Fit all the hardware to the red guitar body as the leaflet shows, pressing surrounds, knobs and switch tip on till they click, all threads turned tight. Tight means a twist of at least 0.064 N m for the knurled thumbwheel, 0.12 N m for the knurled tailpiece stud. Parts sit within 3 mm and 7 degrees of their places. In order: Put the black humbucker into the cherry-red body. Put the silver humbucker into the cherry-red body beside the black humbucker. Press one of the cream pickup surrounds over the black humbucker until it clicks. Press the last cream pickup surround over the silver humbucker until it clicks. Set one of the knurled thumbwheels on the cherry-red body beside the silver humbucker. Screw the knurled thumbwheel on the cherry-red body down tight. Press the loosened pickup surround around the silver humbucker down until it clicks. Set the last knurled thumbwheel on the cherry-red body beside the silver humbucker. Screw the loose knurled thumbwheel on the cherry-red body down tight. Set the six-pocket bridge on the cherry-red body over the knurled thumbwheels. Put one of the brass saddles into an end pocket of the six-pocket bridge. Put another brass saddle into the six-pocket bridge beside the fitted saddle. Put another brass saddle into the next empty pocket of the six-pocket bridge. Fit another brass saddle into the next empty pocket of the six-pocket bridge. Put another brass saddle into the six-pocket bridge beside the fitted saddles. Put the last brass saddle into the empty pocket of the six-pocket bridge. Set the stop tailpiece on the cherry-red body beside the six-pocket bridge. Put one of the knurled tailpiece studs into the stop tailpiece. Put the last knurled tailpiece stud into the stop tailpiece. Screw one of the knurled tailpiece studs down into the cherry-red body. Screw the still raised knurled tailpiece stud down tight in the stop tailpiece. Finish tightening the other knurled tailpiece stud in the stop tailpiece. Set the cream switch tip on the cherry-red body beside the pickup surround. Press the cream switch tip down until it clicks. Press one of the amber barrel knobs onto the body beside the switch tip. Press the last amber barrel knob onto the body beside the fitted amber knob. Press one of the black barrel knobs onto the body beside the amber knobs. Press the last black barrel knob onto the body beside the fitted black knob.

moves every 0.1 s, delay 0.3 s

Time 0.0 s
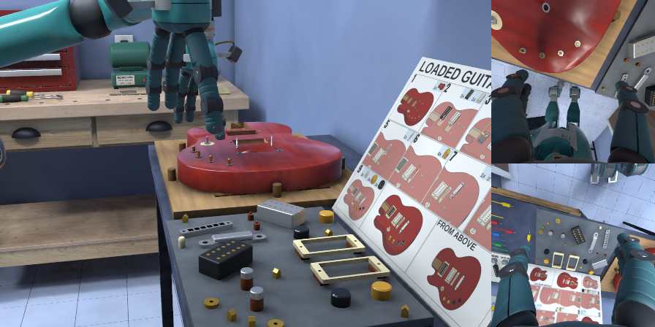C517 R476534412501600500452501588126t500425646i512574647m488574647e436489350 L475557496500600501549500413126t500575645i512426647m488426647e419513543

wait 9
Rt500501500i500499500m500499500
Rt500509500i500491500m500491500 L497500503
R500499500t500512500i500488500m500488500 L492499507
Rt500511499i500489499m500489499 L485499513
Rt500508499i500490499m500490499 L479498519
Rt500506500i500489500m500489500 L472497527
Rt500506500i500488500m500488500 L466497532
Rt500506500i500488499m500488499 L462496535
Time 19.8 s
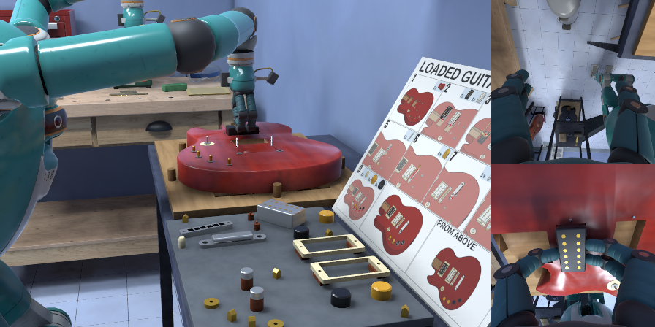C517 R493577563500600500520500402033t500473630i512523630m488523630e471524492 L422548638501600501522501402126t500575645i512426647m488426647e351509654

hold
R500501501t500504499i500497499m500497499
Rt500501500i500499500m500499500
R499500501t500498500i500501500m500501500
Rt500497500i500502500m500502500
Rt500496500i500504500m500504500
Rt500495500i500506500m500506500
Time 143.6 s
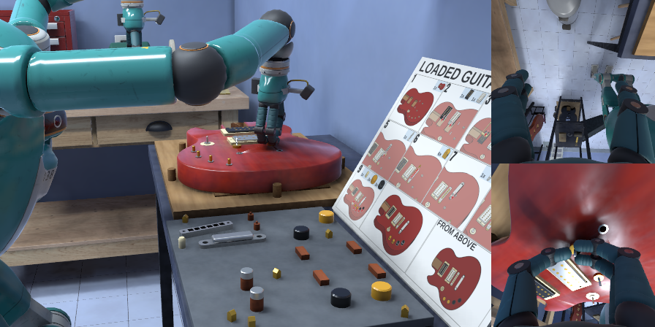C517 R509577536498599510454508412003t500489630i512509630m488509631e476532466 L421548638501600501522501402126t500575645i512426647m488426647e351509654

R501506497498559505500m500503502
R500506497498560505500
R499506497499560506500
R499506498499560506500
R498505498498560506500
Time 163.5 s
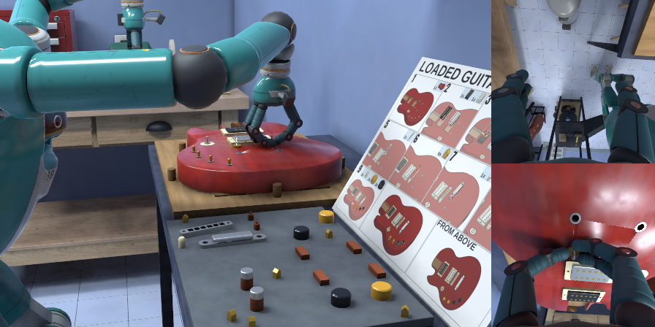C517 R509577535498599510407502463007t500486630i512507631m488513632e476533465 L422548638501600501522501402126t500575645i512426647m488426647e351509654

Rt500495500i500514500m500505499
Rt500498500i500512500m500502499
Ri500504500
Ri500499501
Ri500498500
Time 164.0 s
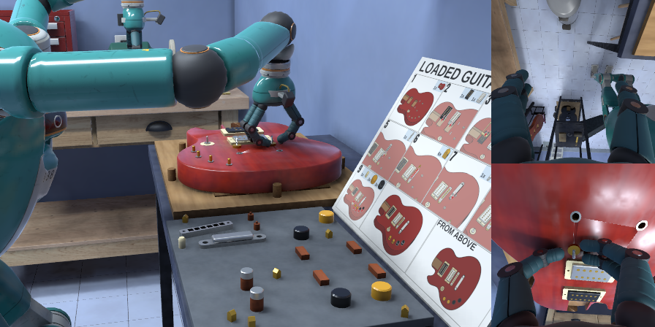C517 R509577536498599510407502463024t500479630i512519630m488520631e476533465 L422548638501600501522501402126t500575645i512426647m488426647e351509654

Ri500498500
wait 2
R500496500
R500488500
R499479499
R498474496499499500500
R496475489499495500500
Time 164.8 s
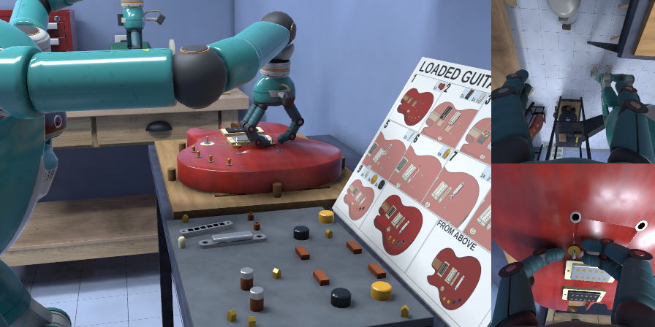C517 R509577535498599510407502463024t500479630i512520631m488520631e476533465 L422548638501600501522501402126t500575645i512426647m488426647e351509654

R493481479500491500500
R490487469499485500500
R486492460499479500500e495493461
R484495456499476500500e492489457
R484496454498474500500e490492459
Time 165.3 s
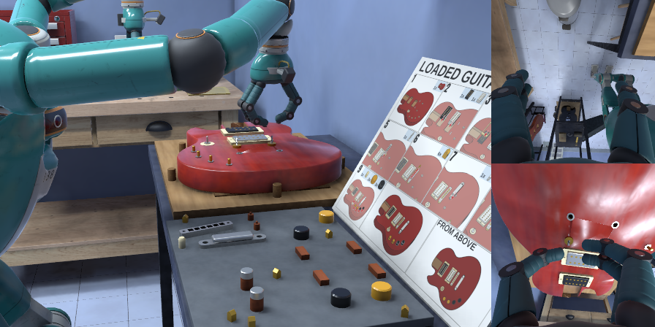C517 R507565530498600510410502457024t500479630i512520631m488520631e476527461 L422549638501600501522501402126t500575645i512426647m488426647e351509654

R484497455498473500500
R484500457499472500500
R484501458499472500500
R485503458499472500500
R485505458499472500500
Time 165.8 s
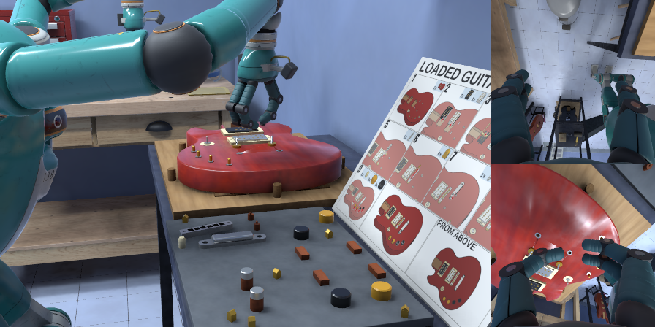C517 R499562507496600505438502422024t500479630i512520631m488520631e471524439 L422548638501600501522500402126t500575645i512426647m488426647e351509654

R484507458499473499500
R484509457499473499500
R484511455500472499500
R484514454500473499500
R483517453500474499500
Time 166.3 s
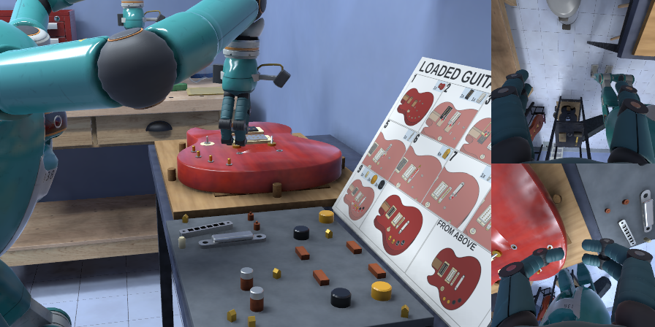C517 R490564484497600501486501401024t500479630i512520631m488520631e461525418 L422549638501600501522500402126t500575645i512426647m488426647e351509654

R484519458500478499500
R487521466500483499500
R491521476500489500500
R495519487500494500500
R499515495
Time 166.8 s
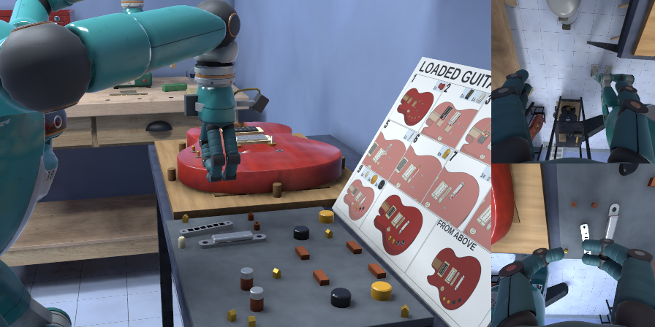C517 R482572459500600500533500406024t500479630i512520631m488520631e440521399 L422548638501600501522500402126t500575645i512426647m488426647e351509654

R500509499
R500504500
R500502500
hold
hold
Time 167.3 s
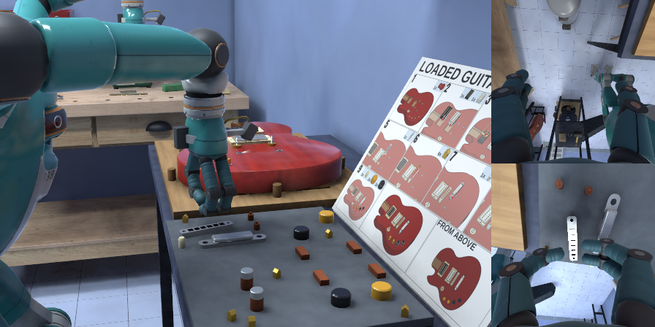C517 R479581452500600500543500410024t500479630i512520631m488520631e433519395 L422548638501600501522501402126t500575645i512426647m488426647e351509654

hold
Rt500512505i500491503m500491503
Rt500510508
Rt500511506i500491503m500491503
Rt500512502i500491502m500491502
Ri500491502m500491502
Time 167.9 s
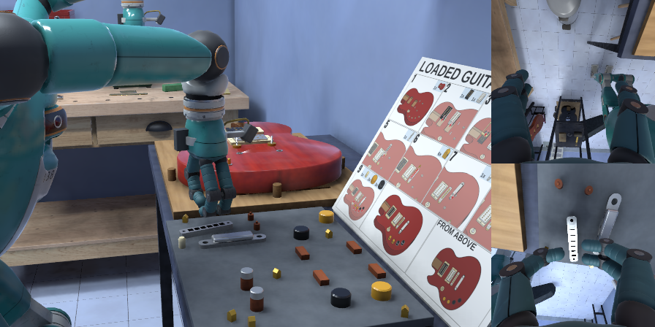C517 R479582452500600500543500410020t500482631i512518632m488518632e433519395 L422548638501600501522501402126t500575645i512426647m488426647e351509654

Rt500506501i500491502m500491502
Rt500502501i500492501m500492501
Rt500501501i500495503m500495503
Ri500498503m500498503
Rt500502500i500501504m500501504
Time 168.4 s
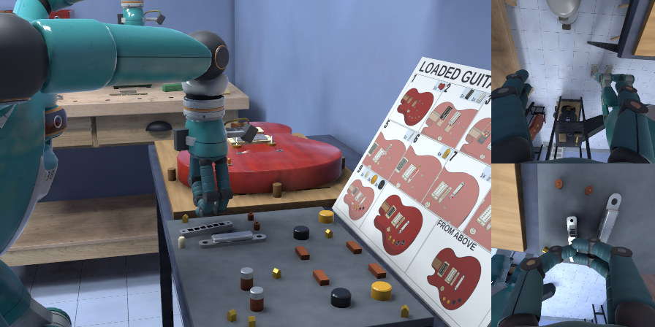C517 R479582452500600500543500410000t500496638i512505637m488505637e433519395 L422548638501600501522501402126t500575645i512426647m488426647e351509654

Rt500501501i500503504m500503504
Rt500499502i500503504m500503504
R500501500t500497504i500503504m500503504
R500504500t500497503m500502502
R500508500i500501501
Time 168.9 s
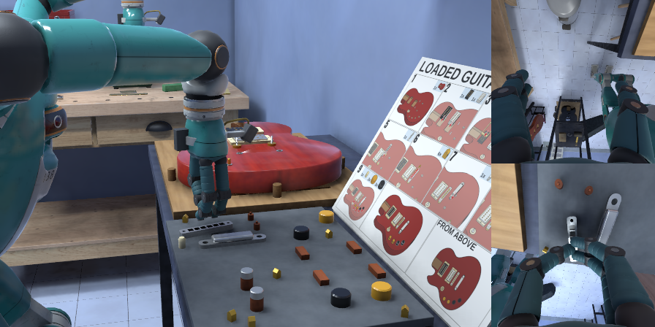C517 R479582452500600500543500410000t500494642i512505643m488505643e433519395 L422548638501600501522501402126t500575645i512426647m488426647e351509654

R500508500
R500506500
hold
hold
R499502502500501501500i500502501m500501501
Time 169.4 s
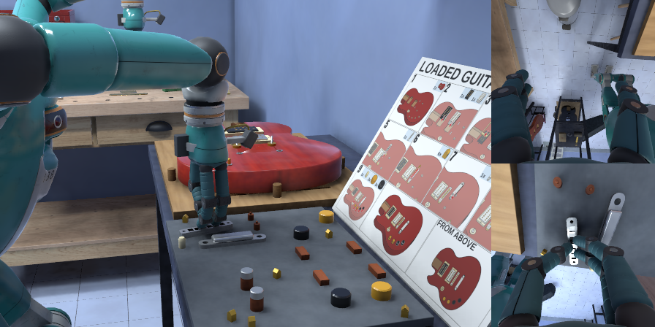C517 R479584452500600500543499410000t500491646i512508647m488508646e433519395 L422548638501600501522501402126t500575645i512426647m488426647e351509654

R499502503500503501500i500503502
R499502504501506500500i500503502m500501502
R499503506501508500500
R498503507500510501500
R498504509500511501500
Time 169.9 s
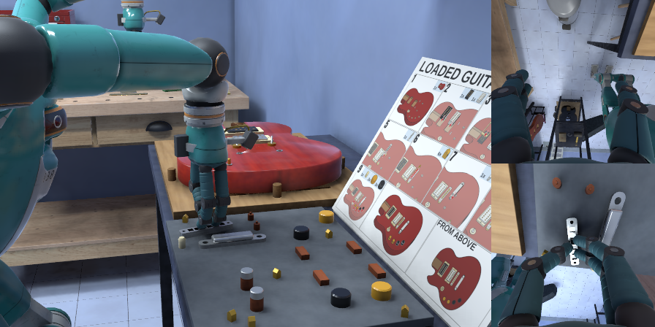C517 R479584453500600499540499408000t500491646i512509647m488509647e434520395 L422548638501600501522501402126t500575645i512426647m488426647e351509654

R498504508500510500500
R498504506501508500500
R499504504501505501500i500497498m500498498
R499504504501503501500i500495497m500497497
Ri500494497m500496496
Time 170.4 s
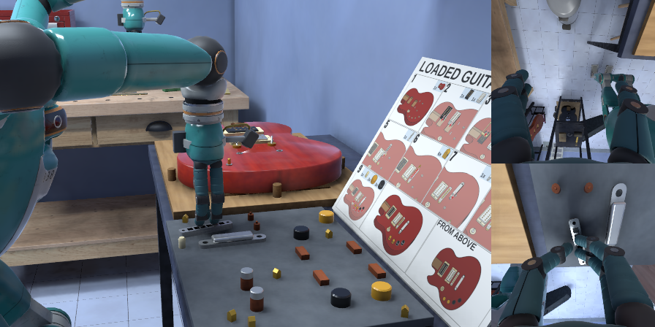C517 R479584456501600499523499403002t500491646i512510648m488510648e436521396 L422549638501600501522501402126t500575645i512426647m488426647e351509654

hold
R500498500500500500500i500498500m500499500
R500495500i500502502m500502502
R500492500i500504503
R500491500i500503502m500502502
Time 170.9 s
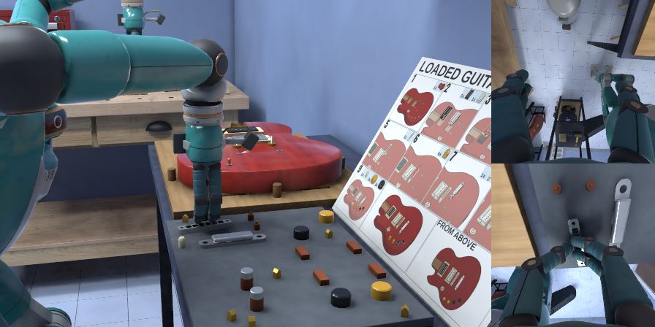C517 R478585457500600500519500402000t500491646i512504644m488505644e436522396 L422548638501600501522501402126t500575645i512426647m488426647e351509654

R500494500
Ri500501500
hold
hold
R500505500t500480497i500525494m500524494
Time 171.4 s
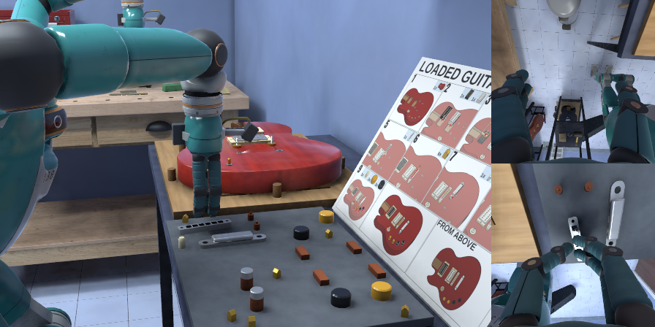C517 R478581457500600500519500402000t500491646i512508647m488508647e436521396 L422548638501600501522501402126t500575645i512426647m488426647e351509654

R500510500t500478491i500524484m500524484
R499510500500501500500t500480484
R499508500t500491487i500506490m500506490
R500505500t500499493i500495497m500495497
R501503500i500494499m500494499
Rt500503499i500494500m500495500
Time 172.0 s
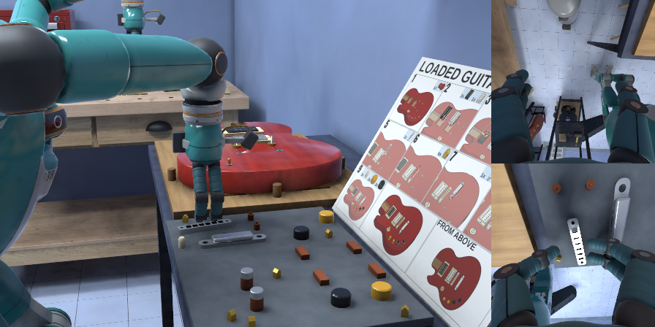C517 R478585457500600500518500402042t500470634i512529633m488529632e436522396 L422548638501600501522501402126t500575645i512426647m488426647e351509654

Rt500506500i500495500m500495500
Rt500507500i500496500
Rt500504500m500497500
Rt500503500
Rt500498500
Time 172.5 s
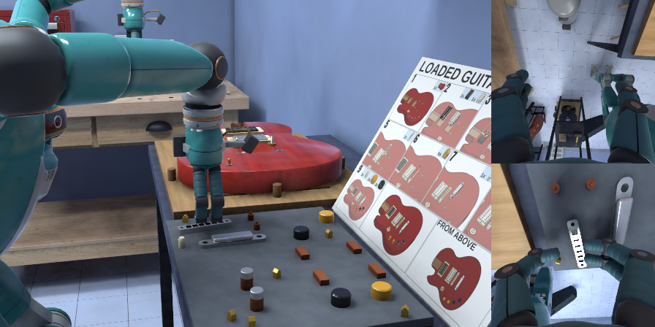C517 R478586457500600500518500402030t500474630i512521631m488522631e436522396 L422548638501600501522501402126t500575645i512426647m488426647e351509654

Rt500502498i500496498m500496498
Rt500502500i500499500m500499500
Rt500504499i500497499m500497499
Rt500501501i500502501m500501501
hold
hold
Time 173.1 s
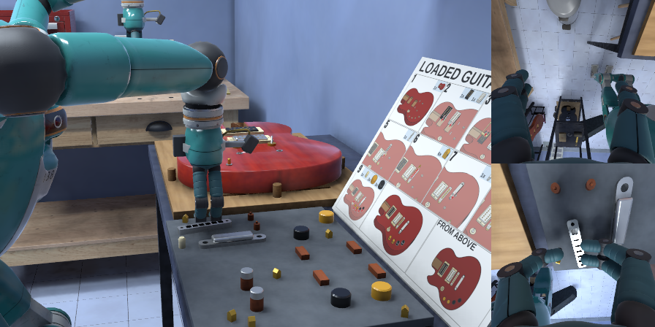C517 R478586457500600500518500402022t500479629i512518630m488518630e436522396 L422548638501600501522501402126t500575645i512426647m488426647e351509654

R502501499500496500500m500501500
R504503498500491500500
R506504498500489500500
R506504498500490500500
R504504499500493500500
R502504500500496500500
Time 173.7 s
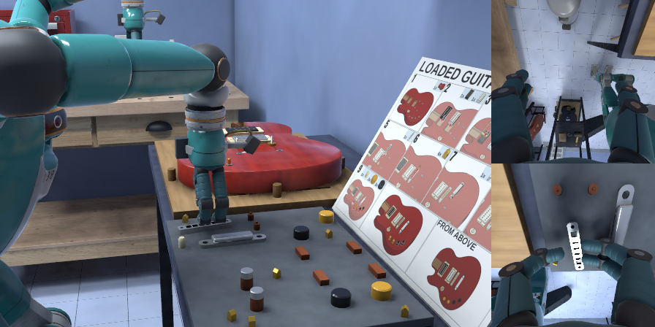C517 R480587457500600500526500404023t500479630i512520631m488519631e437522396 L422548638501600501522501402126t500575645i512426647m488426647e351509654

R501504500
R500503500
R500502500
R500502500
hold
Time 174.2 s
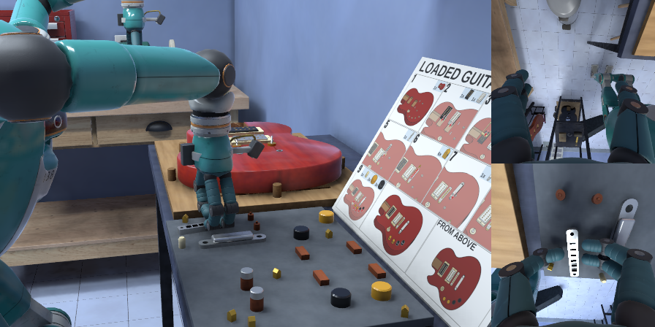C517 R481589456500600500535500406023t500479630i512520631m488519631e438524397 L422548638501600501522501402126t500575645i512426647m488426647e351509654

hold
hold
R496499498
R493499497
R494500498
R496500498
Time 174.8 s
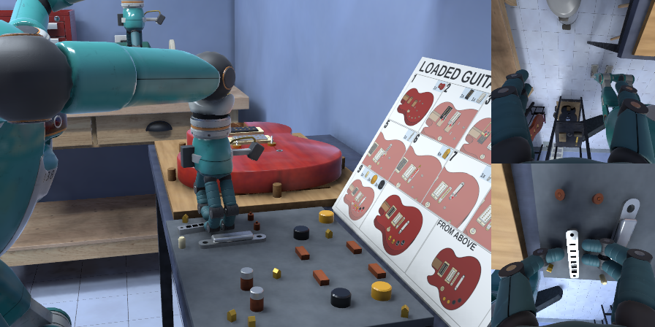C517 R481589456500600500535500406023t500479630i512520631m488519631e438524397 L422548638501600501522501402126t500575645i512426647m488426647e351509654

R497500499
hold
hold
hold
Rt500505500i500495500m500495500
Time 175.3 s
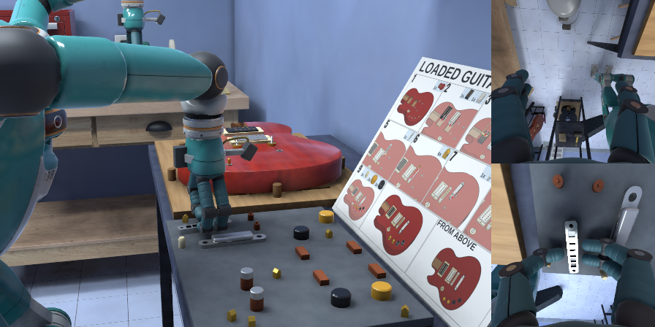C517 R479589455500600500535500406023t500479630i512520631m488519631e435522395 L422548638501600501522501402126t500575645i512426647m488426647e351509654

hold
Rt500505500i500495500m500495500
Rt500503500i500495500m500495500
Rt500503500i500495500m500495500
Rt500503500i500495500m500495500
Rt500500499i500499499m500499499
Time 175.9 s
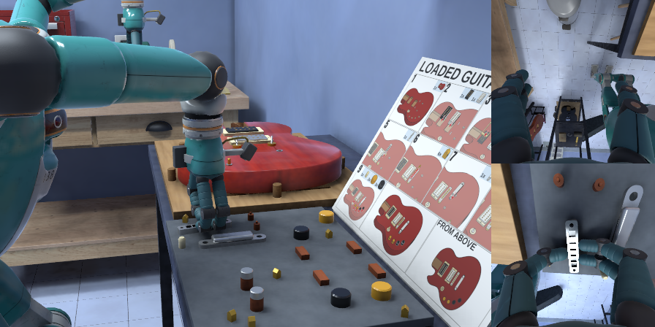C517 R478589455500600500535500406013t500485630i512515631m488514631e435522395 L422548638501600501522501402126t500575645i512426647m488426647e351509654

R500501499t500502497i500498498m500498498
hold
Rt500504498i500497499m500497499
Rt500505498
Rm500496499
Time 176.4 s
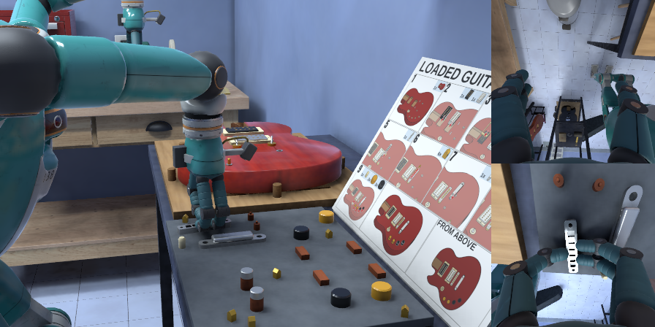C517 R479589455500600500535500406009t500485629i512511630m488511630e435522395 L422549638501600501522501402126t500575645i512426647m488426647e351509654

Rt500506497i500496498
R500497500
R500492500t500507497i500495498m500495498
R500482501t500507496i500494498m500494497
R500472501
R502467505
R504468512e511498507
R506471522500501501500e522502513
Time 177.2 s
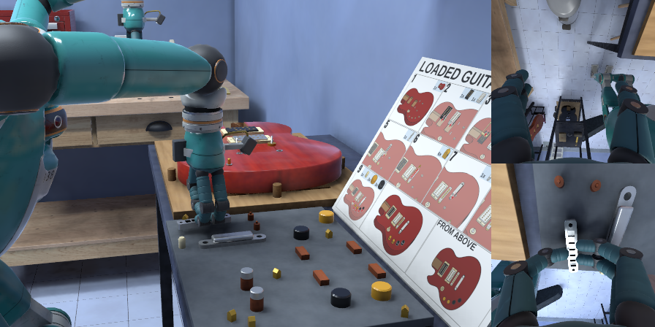C517 R478585455500600500535500406009t500486630i512512631m488512631e435521395 L422548638501600501522501402126t500575645i512426647m488426647e351509654

R509473533500502501500e534509521
R512477542500502500500e542512530
R514481548500503500500
R515484551500503500500
R515487553500503499500e537497546
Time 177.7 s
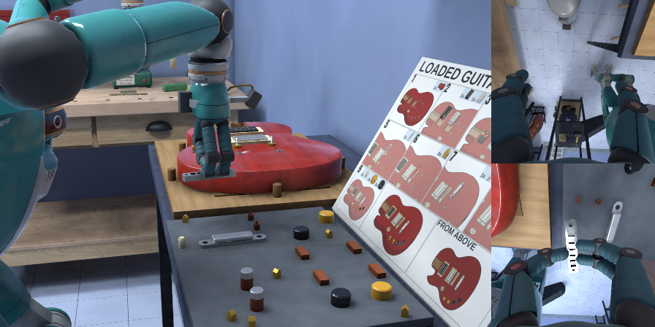C517 R481569464500600500534500406009t500485630i512511631m488512631e443521401 L422548638501600501522501402126t500575645i512426647m488426647e351509654

R514490553499504499500e529485545
R514493553500504499500e525486547
R515497552500503499500e522492548
R515501552500503500500t500508495i500493496m500493496e518493548
R514502553500503500500e514490550
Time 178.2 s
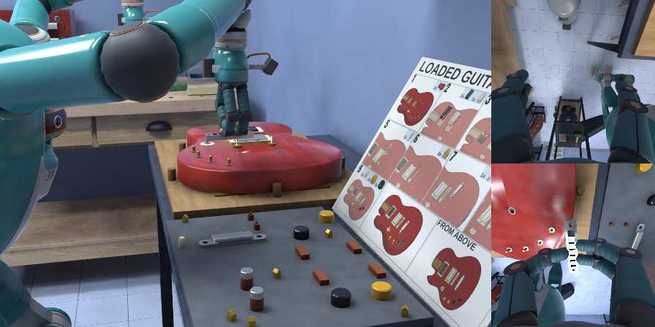C517 R488560492500600500528500404009t500485630i512511631m488511631e464522425 L422548638501600501522501402126t500575645i512426647m488426647e351509654

R514504552500503499500e510494548
R513507546500503499500
R511510537501502499500
R507514525501501499500
R504516514
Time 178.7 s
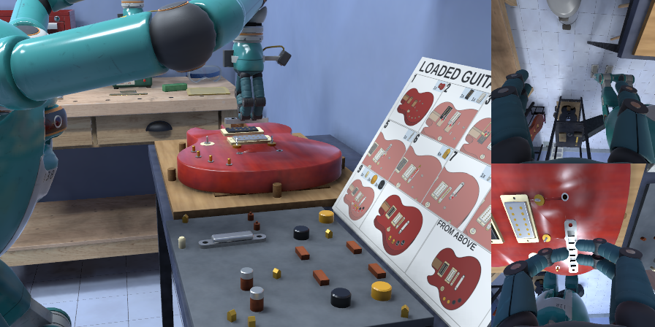C517 R496561520499600499522499402009t500485630i512511631m488511631e473517452 L422548638501600501522501402126t500575645i512426647m488426647e351509654

R501514506
R500509501
R500504500
hold
R500500500
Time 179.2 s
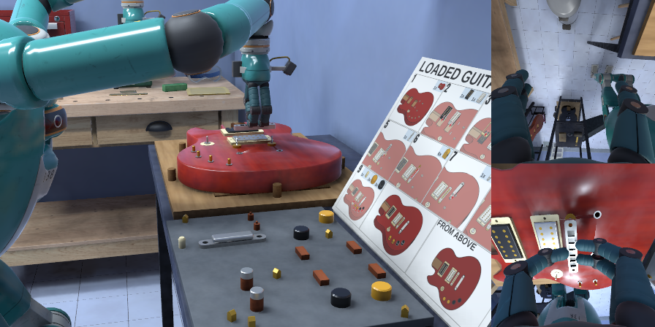C517 R500568533500600500520500402009t500485630i512511631m488511631e475521464 L422549638501600501522501402126t500575645i512426647m488426647e351509654

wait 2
R500502500
R499504500
R499504500
R500503500
R500502500
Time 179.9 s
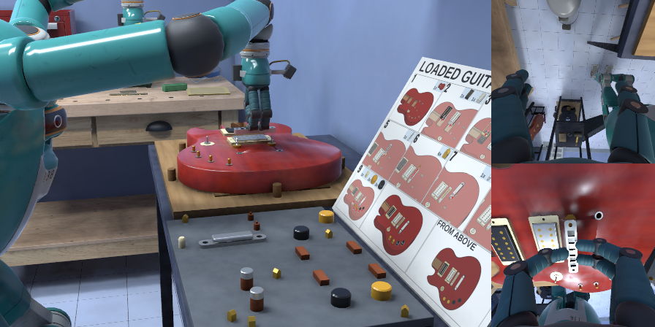C517 R500569533500600500520500402009t500485630i512511631m488511631e475522464 L422548638501600501522501402126t500575645i512426647m488426647e351509654

R500501500
hold
hold
R500503500
R500505500
R500508500
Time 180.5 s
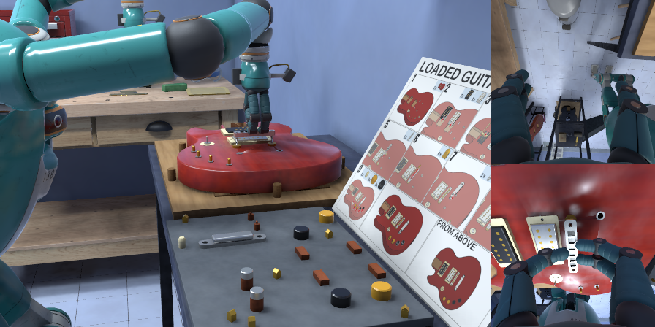C517 R500571533500600500520500402009t500485630i512511631m488511631e475522464 L422548638501600501522501402126t500575645i512426647m488426647e351509654

R500509500
R500508500
R500506500
hold
hold
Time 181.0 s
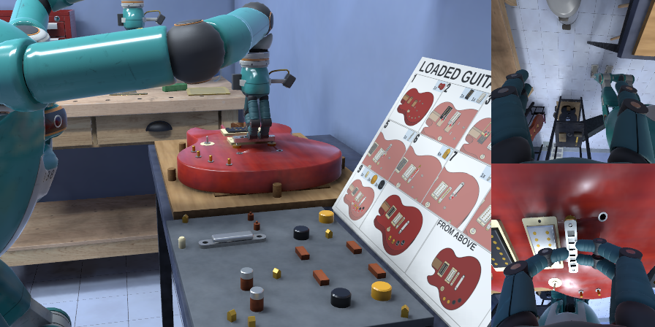C517 R500574533500600500520500402009t500485630i512511631m488511631e476524464 L422548638501600501522501402126t500575645i512426647m488426647e351509654

R500502500t500506497i500495497m500494497
Rt500502499i500498499m500498499
Rt500499500i500501500m500501500
Rt500498500i500502500m500502500
Rt500496500i500504500m500504500
Rt500495500i500505500m500505500
Rt500497500i500504500
Rt500499500
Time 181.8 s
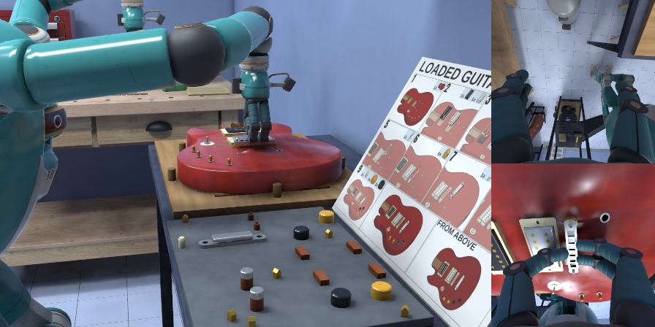C517 R500575533500600500520500402010t500485630i512512631m488512631e476525464 L422549638501600501522501402126t500575645i512426647m488426647e351509654

R500499500t500501500
R500498500
R500496500
R500494500
R500492500
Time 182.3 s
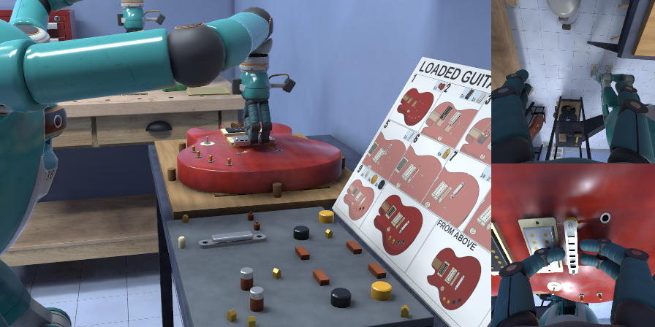C517 R500576533500600500520500402019t500481630i512517631m488517631e476525464 L422548638501600501522501402126t500575645i512426647m488426647e351509654

R500492500
R501494500
R501497500
R500499500
hold
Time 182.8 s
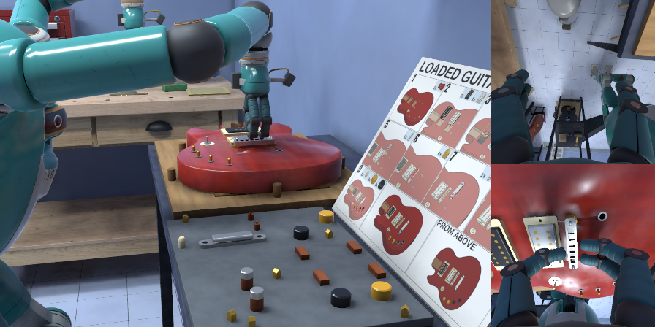C517 R499572533500600500520500402018t500482630i512517631m488517631e475523464 L422548638501600501522501402126t500575645i512426647m488426647e351509654

hold
R499492499t500503500i500497500m500497500
R498484497500499500500t500505498i500496498m500496498
R495482489500495499500t500503500i500497500m500498500
R491485479500490498500t500504497i500496498m500496498
R487489468501485498500t500498500i500500501m500500501
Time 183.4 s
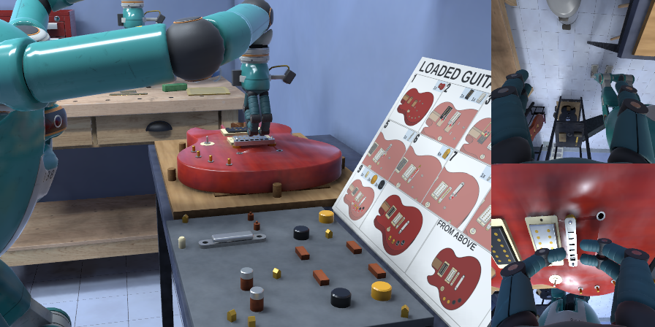C517 R500570533500600500520500402017t500482630i512517631m488516631e475522464 L422549638501600501522501402126t500575645i512426647m488426647e351509654

R483493460502480497500t500499501
R481496457502477497500i500501501
R481497458502475497500
R482498460503475497500
R483499460503475497500
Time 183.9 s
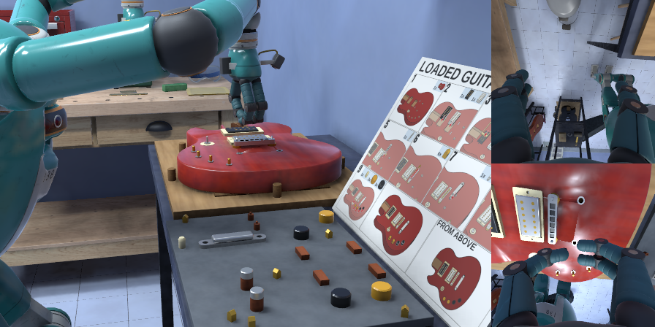C517 R494563520505600502541500409011t500485629i512513631m488513630e473519448 L422549638501600501522500402126t500575645i512426647m488426647e351509654

R483500460504475498500
R483500460504475498500e466497453
R483501460504475498500e461495455
R483503460504475499500e456494457
R484508460504476499500
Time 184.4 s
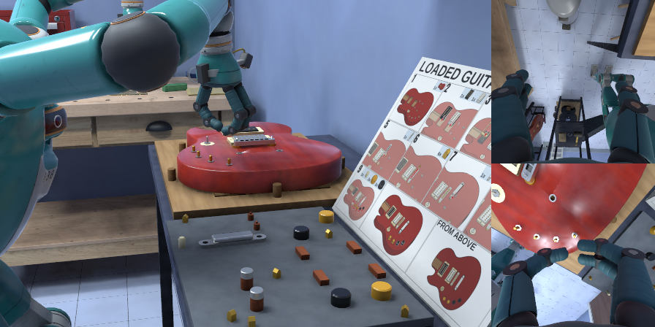C517 R484562497509599511578500438012t500485629i512514631m488514631e461520421 L422548638501600501522500402126t500575645i512426647m488426647e351509654

R485514462504478499500
R485521465504481500500
R487527470503484500500
R490531476502488500500
R492532482502492500500
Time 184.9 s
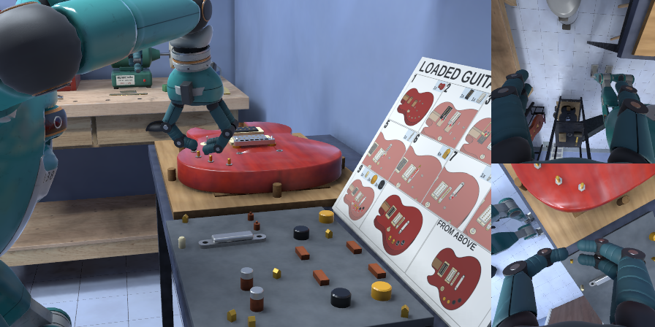C517 R475566476505597522597500478012t500485629i512514631m488514631e437516398 L422548638501600501522500402126t500575645i512426647m488426647e351510654

R495527489501496500500
R498519495500498500500
R500512499
R500507500
R500503500
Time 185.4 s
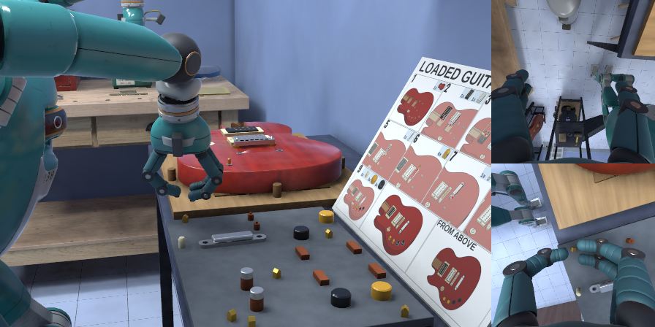C517 R470581465501596527600500497012t500485629i512514631m488514631e423513392 L422548638501600501522501402126t500575645i512426647m488426647e351510654

hold
hold
R500505501
R500509501
R500508500
